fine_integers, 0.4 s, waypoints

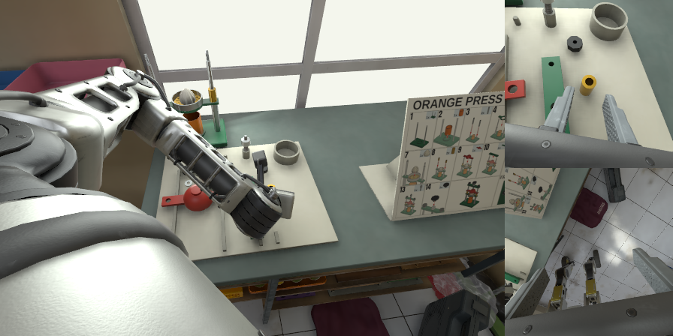R 505 -212 407, 0 0 -100, 0 -100 0, 110. L 378 242 77, 63 33 -70, 47 -88 0, 38. Base. Head 41 48. Camera 99 52 539, 50 44 -74, 66 -75 0
50465,-21199,40666,-31388,-4,-36,11000,37780,24248,7697,-26564,-6738,-11105,3837,0,0,0,7219,8369

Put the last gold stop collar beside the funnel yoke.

50461,-21200,40674,-31387,-2,-36,11000,41158,26147,3825,-26546,-6708,-11018,3837,-4,5,4,7210,8371
